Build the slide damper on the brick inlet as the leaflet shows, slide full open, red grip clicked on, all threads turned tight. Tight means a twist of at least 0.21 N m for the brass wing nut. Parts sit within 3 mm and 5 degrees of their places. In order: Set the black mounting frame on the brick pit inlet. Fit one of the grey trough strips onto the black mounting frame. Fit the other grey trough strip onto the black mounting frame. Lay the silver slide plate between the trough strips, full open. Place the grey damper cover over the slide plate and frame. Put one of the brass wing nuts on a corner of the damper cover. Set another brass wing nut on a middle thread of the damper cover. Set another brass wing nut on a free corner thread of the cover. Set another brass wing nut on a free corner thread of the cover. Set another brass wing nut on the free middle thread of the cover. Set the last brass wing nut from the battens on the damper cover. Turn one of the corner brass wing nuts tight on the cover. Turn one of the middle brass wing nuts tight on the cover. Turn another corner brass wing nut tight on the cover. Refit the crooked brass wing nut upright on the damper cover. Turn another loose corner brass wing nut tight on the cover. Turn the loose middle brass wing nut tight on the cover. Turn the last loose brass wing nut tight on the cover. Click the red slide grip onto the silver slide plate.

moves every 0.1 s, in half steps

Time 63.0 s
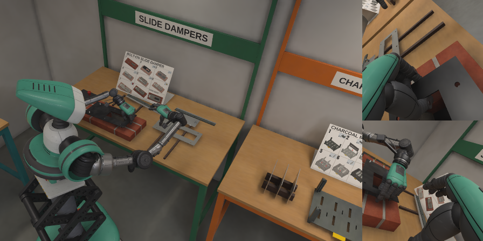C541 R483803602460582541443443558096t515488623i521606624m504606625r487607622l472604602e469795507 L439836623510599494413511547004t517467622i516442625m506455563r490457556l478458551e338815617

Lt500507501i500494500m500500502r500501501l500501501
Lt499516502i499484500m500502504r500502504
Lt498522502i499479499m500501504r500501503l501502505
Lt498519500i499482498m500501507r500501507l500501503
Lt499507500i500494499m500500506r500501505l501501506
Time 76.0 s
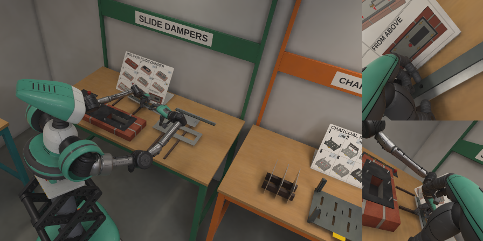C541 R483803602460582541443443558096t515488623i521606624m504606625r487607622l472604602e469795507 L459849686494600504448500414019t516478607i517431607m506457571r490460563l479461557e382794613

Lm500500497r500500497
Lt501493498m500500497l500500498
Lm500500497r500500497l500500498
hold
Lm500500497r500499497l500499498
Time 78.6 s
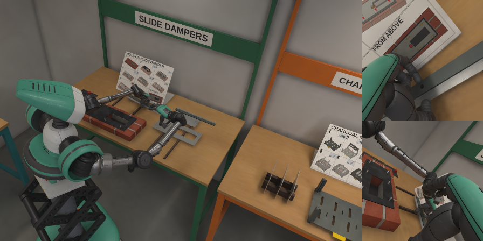C541 R483803602460582541442443558096t515488623i521606624m504606625r487607622l472604602e469795507 L459849686494600504448500414019t517478607i517431608m506455563r490457556l478458551e382794613

hold
L498502499t499494497i501506498
Lt500498499i501502499
Lt500501500i500499500
L499502502t500502500i500499500
Lt499503500i499498500
Lt499503500i499497500
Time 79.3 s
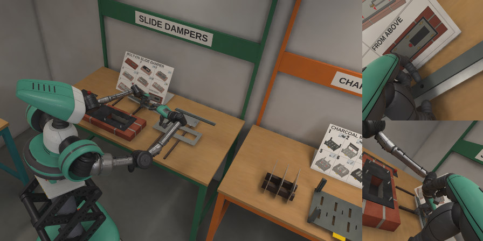C541 R483803602460582541443443558096t515488623i521606624m504606625r487607622l472604602e469795507 L459849687494600504448500414022t517479607i517430608m506455563r490457556l478458551e382794613

Lt499504500i499495500m500501502r500501501l500501501
Lt500502500m500501506r500501502l501503503
Lm500502507r500502506l500502505
Lm500501507r500501504
Lm500500506r500501507
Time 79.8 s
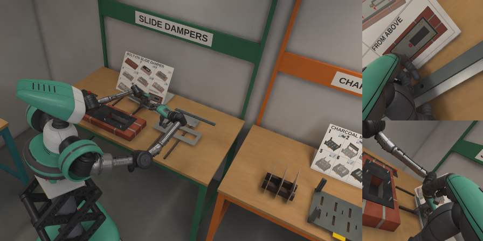C541 R483803602460582541443443558096t515488623i521606624m504606625r487607622l472604602e469795507 L459849687494600504448500414026t517482607i516425608m506457570r490459561l478461555e382794613

L503500497r500501505l501500502
L508502494t500496499i500503500r500501504l501500504
L508500494t500494499i501505500
Li501505500m500500501r500500501
Li500505500
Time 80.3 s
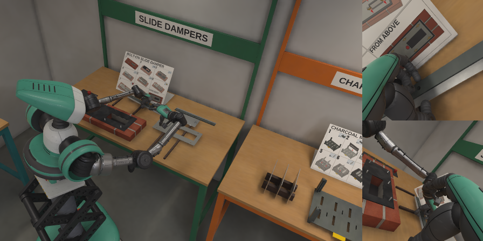C541 R483803602460582541443443558096t515488623i521606624m504606625r487607622l472604602e469795507 L461850686494600504448500414020t517478606i517429608m506457574r490460566l479461559e383793612

Lt500503500i501505500
Lt500502500i500501499
Lt500498499i501503498m500500498r500500498l500500499
Lt500494498i501505497m500500497r500500497l500500497
Lt500493499i501506498m500500497l501500497
Lt500493498i501509497m500500497r500500497
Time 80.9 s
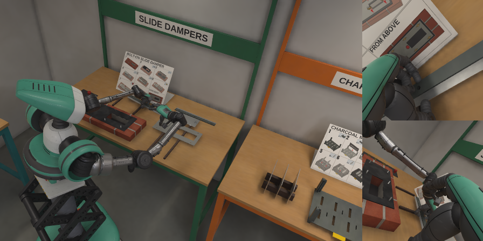C541 R483803602460582541443443558096t515488623i521606624m504606625r487607622l472604602e469795507 L461850686494600504448500414019t517478606i517431607m506456572r490460564l479461557e383793612

Lm500500497r500500497l501499498
Lm500500497l500500498
Lm500500497r500500497l500500498
Lm500500497l500500498
L500496500m500500497r500500497l500499498
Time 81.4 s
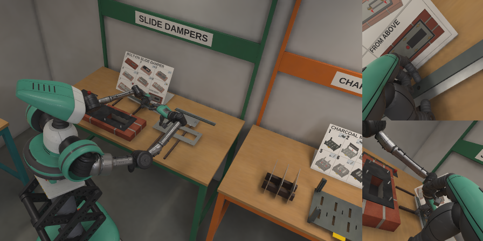C541 R483803602460582541443443558096t515488623i521606624m504606625r487607622l472604602e469795507 L461849686494600504448500414018t517477607i517431608m507456567r490460560l479460554e383793612

L500490500
L500480500m500500497r500499498l500499498
L500470500
L500460500
L501452498m500499499r499499499l500499499
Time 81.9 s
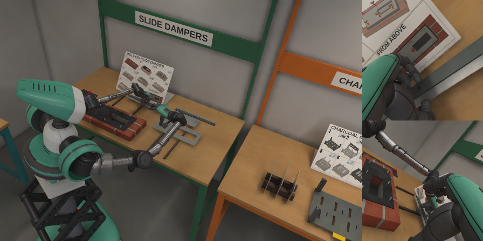C541 R483803602460582541443443558096t515488623i521606624m504606625r487607622l472604602e469795507 L460845686494600504448500414018t517477607i517431608m507456563r491459557l479459552e382793613

L501456498t499496498i501507498
L500468500t499498498i501505498m500499502r499499501l500500501
L498482499
Lt500496498i501506498m500501504r500500503l501501503
L499504497t501496500i501503500
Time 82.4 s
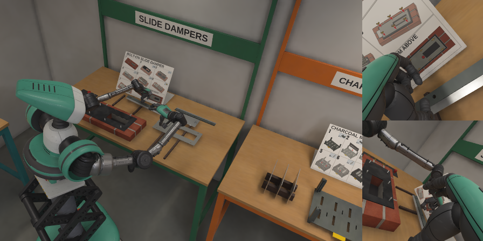C541 R483803602460582541443443558096t515488623i521606624m504606625r487607622l472604602e469795507 L460838686494600504448500414014t516475605i518437606m507456565r490458558l478459553e381792614

Lt501499501i500500502m500501509r500502508l501502507
L500502500t501497501i500503502
Lt500496500i500503501
Lt500496500i500505500l500500501
Lt500495500i500505500
